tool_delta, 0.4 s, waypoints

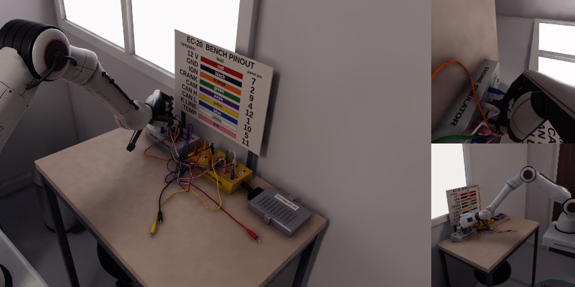R -99 692 1142, 75 49 44, -51 0 86, 0, tips 24 56 155, 26 77 157, 9 61 92, -14 58 82, -30 58 74. Base. Camera 778, 4 57 82, 100 -6 0

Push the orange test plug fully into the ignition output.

R523498508500500500500t504525485i505476484m500502497r499502497l501500500 B500499500
